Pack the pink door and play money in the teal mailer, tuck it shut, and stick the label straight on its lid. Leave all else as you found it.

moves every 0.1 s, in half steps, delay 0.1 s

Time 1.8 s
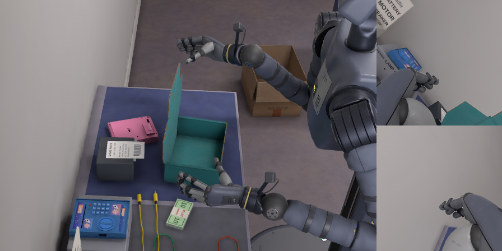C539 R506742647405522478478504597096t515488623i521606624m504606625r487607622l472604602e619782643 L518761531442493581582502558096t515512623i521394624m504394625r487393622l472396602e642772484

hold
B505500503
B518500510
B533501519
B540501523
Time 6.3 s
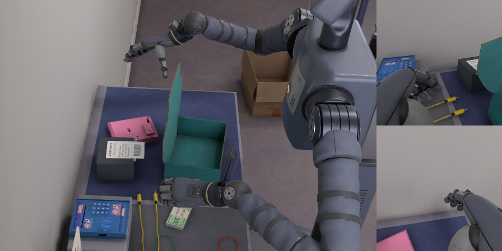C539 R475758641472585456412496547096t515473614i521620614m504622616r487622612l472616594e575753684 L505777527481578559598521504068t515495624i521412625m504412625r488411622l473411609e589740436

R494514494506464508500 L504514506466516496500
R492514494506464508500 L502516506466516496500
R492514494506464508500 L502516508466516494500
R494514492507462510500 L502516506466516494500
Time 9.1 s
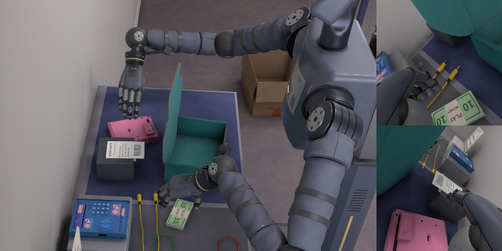C539 R470782622500599486498486401096t515473614i521620615m504622616r487622612l472616594e543747669 L508791528500600507595503470068t515495624i521412625m504412625r488411622l473411609e568747445

R497516486510464507500
R497516488510464507500
R495516488508466506500
R497528490506478504500
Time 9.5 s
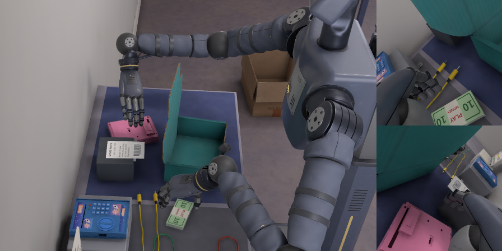C539 R469786620497600493526495404096t515473614i521620614m504622616r487622612l472616594e537745663 L508791528500600507595503470068t515495624i521412625m504412625r488411622l473411609e568747445

R498538494504490502500
R500528498
R500510500
L500498500
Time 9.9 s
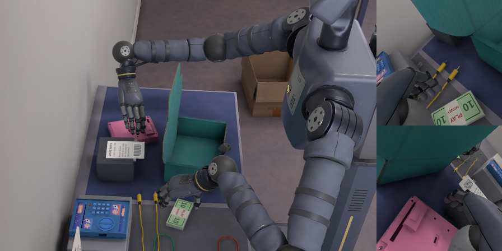C539 R468792618496600496534497406096t515473614i521620614m504622616r487622612l472616594e534745659 L508791529500600507595503470068t515495624i521412625m504412625r488411622l473411609e568747445

hold
hold
hold
R498518500 L500520502
R498538500 L498538504
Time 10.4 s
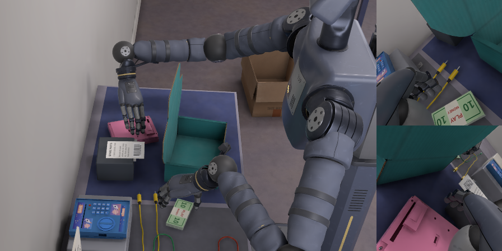C539 R468792618496600496534497406096t515473614i521620614m504622616r487622612l472616594e534745659 L508791529499600507595503470068t515495624i521412625m504412625r488411622l473411609e568747445

R498546498 L498546506
R498544500500502500500t500503502i500497502m500495503r500496503l500496503 L500544504t500496500i500506500m500504500r500504500l499503500
R498534500t500505503i500496503m500495504r500495504l500495504 L500536502t500495500m500505500r500505500l499503500
R500524500t500505503i500496503m500495504r500495504l500495504 L500524502i500506500m500505500r500505500
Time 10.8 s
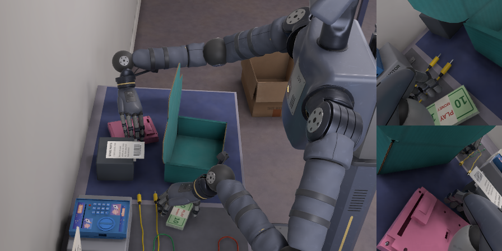C539 R468802618496600496533497405096t515474615i521619616m504619617r488620614l472612597e534748657 L507801529500600507595502470063t515493625i521415625m504414625r488413622l473414610e570751447

R500512498i500496503m500495503r500495503l499492505 L502512502t500496500i500506500m500505500r500505500
Rt500502501i500496503m500494503r500494503l499493505 L502506500t500496500m500505500r500505500l499497498
Rt500502501i500495503m500494503r500494503 Lt501495500i500505500m500505500r500505500l499497498
Rt500503502i500501500m500495503r500495503l500496502 Lt501495500i500505500m500505500r500505500l499492498
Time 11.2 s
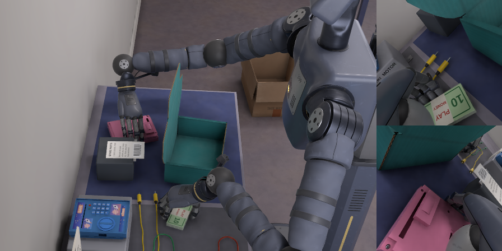C539 R468804618496600495533497406096t515479618i521615619m504612622r488613618l472602604e534748655 L508803530500600507595502470055t514490624i521421625m504420625r488420622l473417611e570752447

Rt500504502i500502499m500496503r500496503l500498501 Li500505500m500505500r500505500
Rt500504502m500495502r500496502l500501499 Lt501495500i500504500m500505500r500505500
Rt500507502i500494502m500498500l500504498 Lt501494500i500504500m500505500r500505500
Rt500521505i500486505m500494500r500495501 Li500501500m500505500r500505500
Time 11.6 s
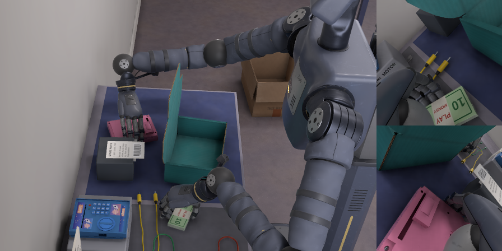C539 R468804618496600495533497406096t515482620i521616619m504609624r487609621l472601604e534748656 L508803530500600507595502470049t514490624i521426625m504425625r488426622l472410609e570752447

Rt499535505i500480506m500489501r500493502 Lt501499500i500499500m500505500r500500499
Rt499539504i500480506m501486502r501492502 Lm500505500r500499500
Rr501491502 Lt501490499i500504499m500502499r500501500
R500504500m501485501 Lt502474496i500512498m500505498r500502500l501501500
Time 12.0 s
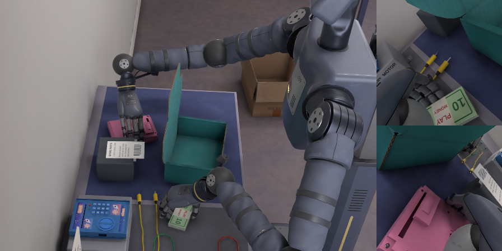C539 R468803618496600496533497406096t516486621i521612620m504610624r487610620l472604603e534748656 L507803530499600507595503470049t514491624i521426625m504428626r488427621l472409609e570752447

Rt498536503i500479506 Lt503460491i499519496m500509497r500505499l501502501
Rm500484502 Lt504458489i499519495m500510497r500506499l500502501
R500502498 L498504500t504458488i499521494m500512496l500502501
R500494498498500500500 L498494500m500513496l500501500
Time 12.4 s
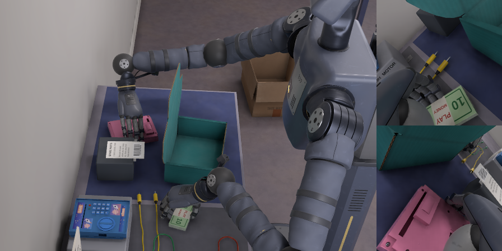C539 R468803618496600496533498406096t516487622i521613620m504611623r487611620l472604603e534748656 L508803530500600507595502470044t515487624i520429625m504428625r487428622l472411609e570752447

R498482500t497534502i500477506m501482502 L498482500
R498468502 L498470498t502459488i500522493r501506499
R500460506498502500500t495534502 L498464496l500501500
R503464526498514500500 L485460487500492500500
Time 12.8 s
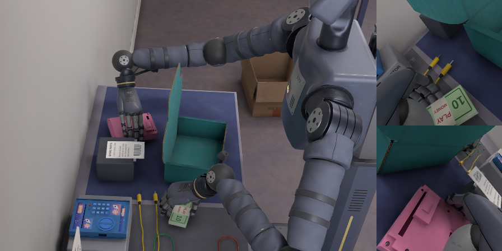C539 R467799619496600496533497405096t517488622i521614620m504611623r487612620l472604603e534748657 L507799530500600507595503470044t516487624i520428625m503428625r487429622l472412609e569751447

R505472550500524500500e528494547 L471456475500482500500
R505480566500530500500e537494554 L462456470500476500500
R507482568500532500500t495533502r502488503 L462460468500476500500e482484497
R507482568500534500500 L467468472500480500500t500459488l500501500
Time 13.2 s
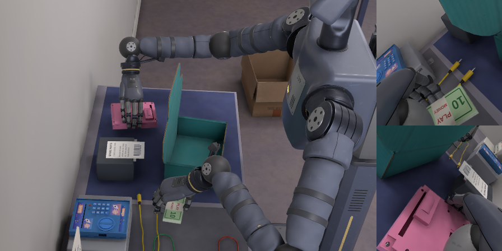C539 R468793630495600496514497401096t516488622i521613620m504611623r487612619l472604603e539746666 L501790524499600508599503483044t516487624i520428625m503429625r488429622l473414610e567749446

R505480568500534500500 L477480479500486500500
R506482570500534500500t494532502i499476506m501481502 L489490491
R508482570500532500500
R507484566500532500500
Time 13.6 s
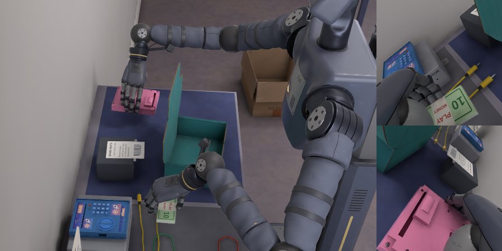C539 R469790645494600498489497401096t516488622i521613620m504611623r488612619l472604603e548745675 L497786521498600508600502491044t515487624i521429625m503428625r488429622l473415610e565747446

R505484560500530502500
R504486548500522500500
R504490532500514500500
R501494516500508500500t494531502r501487503
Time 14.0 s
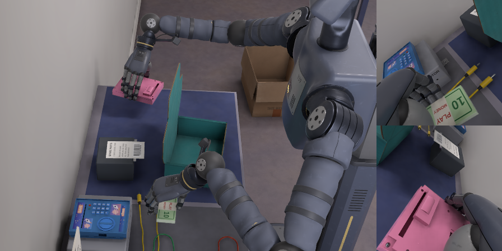C539 R470786657494600499470497405096t515488622i521613620m504611623r488612619l472604603e555743682 L497786521498600507600503491044t515487624i521429625m503428625r488429622l473415610e565747446

hold
hold
Lt500459488i500522494m501512497l500501500 B499500500
R502500500 B492500498
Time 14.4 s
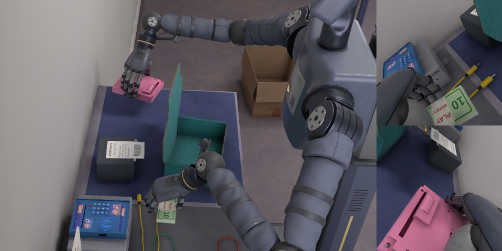C539 R470786658494600499467497406096t515488622i521613620m504611623r488612619l472604603e556743683 L497786521498600507600503491044t515487624i521429625m503428625r488429622l473415610e565747446

B480500494
Rt494530502 B466500488
L508494500 B453501481
B445502478
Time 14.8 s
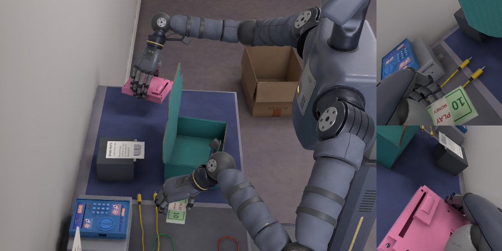C539 R482787660494600499466497406096t515488622i521613620m504611623r488612619l472604603e565743683 L506786522499600508599502490044t514487624i521429625m504428626r488428622l473416610e572747446

B441502479
B441502482
B444502483
Rt494529502m502480502r502486504 L500500498 B452501486
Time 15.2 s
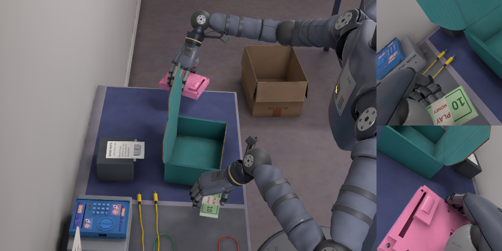C539 R514786667494600499461497408096t515488622i521613620m504611623r488612619l472604603e597743685 L530786528499600507599503484044t514487624i521429625m504428626r488428622l473416610e590747448

B463501490
B476501493
B490501497
Rt495529502r501485504
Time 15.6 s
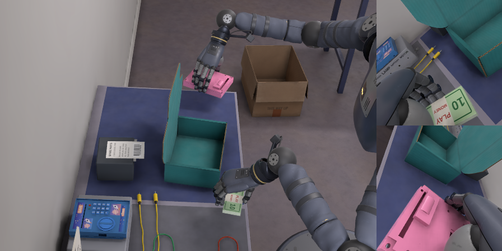C539 R532786670493600499458497410096t515488622i521613620m505611623r488612619l472604603e619743685 L544785530498600508598503481044t514487624i521429625m504428626r488428622l473416610e602747448

hold
hold
hold
hold
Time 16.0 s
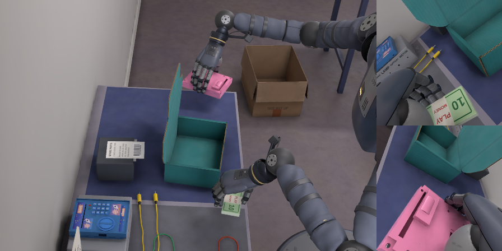C539 R531786669494600499458497409096t515488622i521613620m505611623r488612619l472604603e619743685 L543786530499600508598502481044t514487624i521429625m504428626r488428622l473416610e603747448

hold
hold
R501494484500508500500t496529502i499476506m501480502r501484504 B500500500
R500490468500516498500
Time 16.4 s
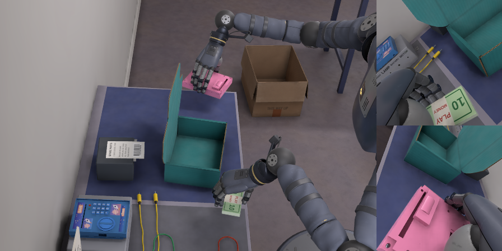C539 R531786669494600499457497410096t515488622i521613620m505611623r488612619l472604603e619743685 L543786530499600508598503481044t514487624i521429625m504428626r488428622l473416610e603747448

R501484448500524498500
R501482432500532498500
R502480422500536498500
R502480420498538500500
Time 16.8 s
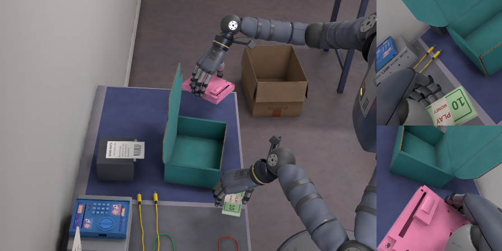C539 R531783657496600501440498420096t515488622i521613620m504611624r488612620l472604603e622744686 L543786530499600508598503481044t514487624i521429625m504428626r488428622l473416610e603747448

R502480422498538500500
R504482422498538500500
R502486422498538500500
R500492420498538500500t497529502 Lt502459488i499522493m501513495r500507498l500501500
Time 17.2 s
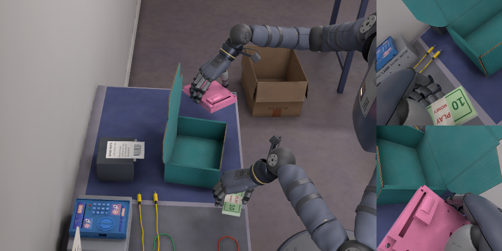C539 R532779639496600501420497441096t515488622i521613620m504611624r488612620l472604603e624747685 L543786530499600508598503481044t514487624i521429625m504428626r488428622l473416610e603747448

R496494420500538500500
R492494418500538500500
R486494417502540502500
R481496413502540502500
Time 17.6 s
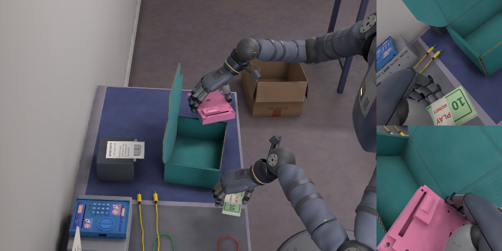C539 R531778622496600502406497466096t516488622i521613620m504611624r488611620l472604603e618754676 L543786530499600508598503481044t514487624i521429625m504428625r487428622l472417610e603747448

R477498409502538502500
R473502405502538502500
R469502403502538500500
R469502405502534500500
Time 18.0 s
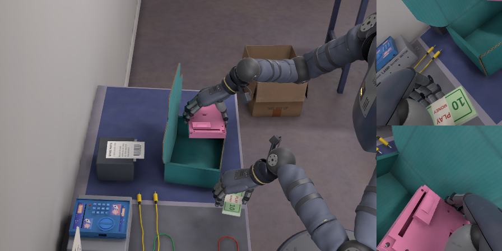C539 R526779602496600505400497495096t516488622i521613620m504611624r488611620l472604603e606762657 L543786530499600507598503481044t514487624i521429625m504428625r487428622l472417610e603747448

R476502423502526500500
R483502445500518500500
R491500474500510502500
R500500494
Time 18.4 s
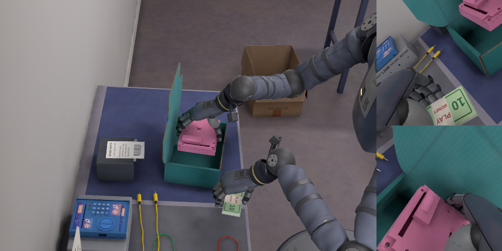C539 R521779586498600506401497513096t516488622i521613620m504611624r488611620l472604603e596763638 L543786530499600508598503481044t514487624i521429625m504428625r487428622l472417610e603747448

hold
hold
R496518502
R494540504
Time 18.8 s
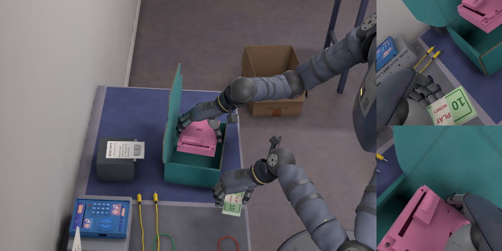C539 R521780586497600506401496514096t516488622i521613620m504611624r488611620l472604603e596763637 L543786530499600508598503481044t514487624i521429625m504428625r487428622l472417610e603747448

R496566504t495530502i499477506r502484504
R498580502
R500574500e520514501
R500554500e512508501
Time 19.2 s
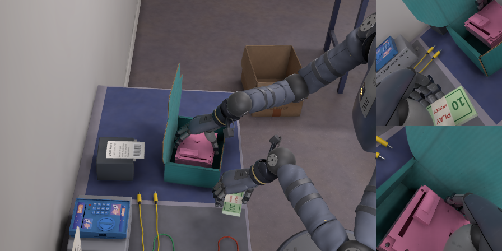C539 R520795587498600506401497514096t516488622i521613620m504611624r488611620l472604603e600766637 L543786530499600508598503481044t514487624i521429625m504428625r487428622l472417610e603747448

R500536500e508506500
R502526500500502500500t496522503i499483505m501485502r501488504
R502514500t498507501i500494502m500495501r500496501
R502506498t500499500i500501500m500501500r500501499 Lt503458488m500512496
